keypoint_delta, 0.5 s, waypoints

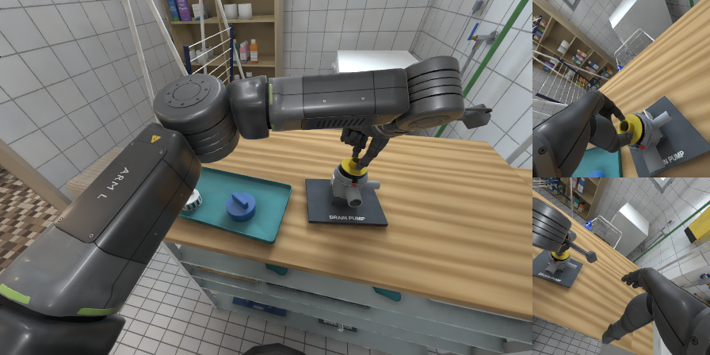R 377 116 164, 0 100 0, 29 0 96, 96, tips 15 -12 123, 21 106 124, 4 106 125, -13 107 122, -28 104 102. L 203 305 371, -12 99 4, -9 3 -100, 14, tips 16 -25 124, 15 -62 126, 7 -45 62, -10 -43 56, -22 -41 51. Base. Head 17 36. Camera 467, -3 70 72, 100 4 0

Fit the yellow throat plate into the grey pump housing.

R500500500 L501515499501499514498500486t500482495i502515495m500500500r500500499l500500500 B500500500
